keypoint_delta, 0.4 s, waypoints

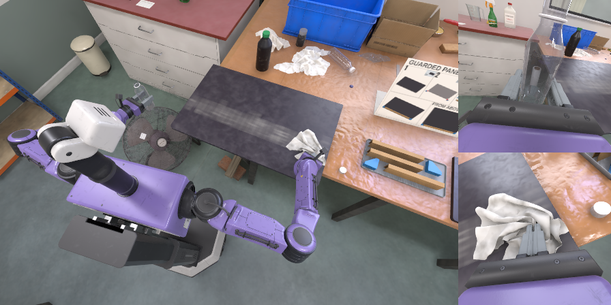R 386 968 450, 48 66 58, 76 1 -64, 3. L -469 860 769, 55 14 83, 83 0 -55, 50. Base. Camera 1823, -3 90 44, 100 4 0

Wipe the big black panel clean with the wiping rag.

R530505488520498485510498488 L501500500495500504505500497 B500500500
